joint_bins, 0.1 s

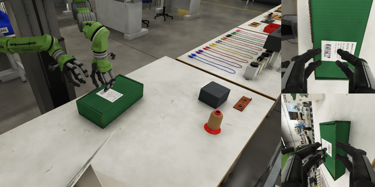R joints -29 -60 43 115 130 55 26, 428 -127 143, 86 0 -50, -50 1 -86, 40, tips 19 -28 147, 18 28 147, -18 28 147, -18 -27 147. L joints -32 15 57 32 47 -131 -101, 524 -77 125, 1 0 -100, 100 0 1, 40, tips 18 31 148, 18 -25 147, -18 -26 147, -18 29 148. Torso joints 782. Base. Camera 1122 -613 663, -46 66 -60, 81 59 3

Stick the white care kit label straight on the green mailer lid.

128 128 128 128 128 128 128 81 128 128 128 128 128 128 128 128 128 128 128 128 134 120 139 129 134 120 128 84 127 127 128 128 128 128 128 128 128 128 127 128 128 128 128 128
